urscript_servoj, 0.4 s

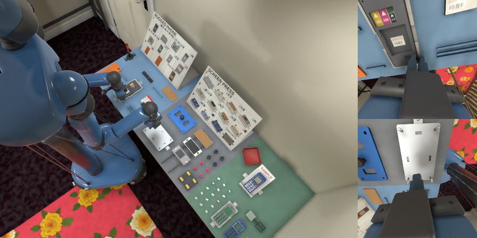R joints 12 -12 125 0 -112 69, 367 -271 90, 0 0 -100, -99 -15 1, 0. L joints -38 -11 113 -1 -101 16, 332 36 33, 0 0 -100, -38 -93 0, 10. Torso joints 747. Base. Camera 151 -775 1407, 25 31 -92, 79 -62 0
servoj([0.2050, -0.2137, 2.1872, -0.0006, -1.9533, 1.2113]) # right
rq_move(255) # right
servoj([-0.6708, -0.1856, 1.9765, -0.0148, -1.7693, 0.2794]) # left
rq_move(229) # left
set_torso([0.747])
set_base([0.000, 0.000, 0.0000])

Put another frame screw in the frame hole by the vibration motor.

rq_move(254) # right
servoj([-0.6703, -0.1846, 1.9858, -0.0149, -1.7800, 0.2785]) # left
rq_move(228) # left
set_base([0.000, 0.000, 0.0001])
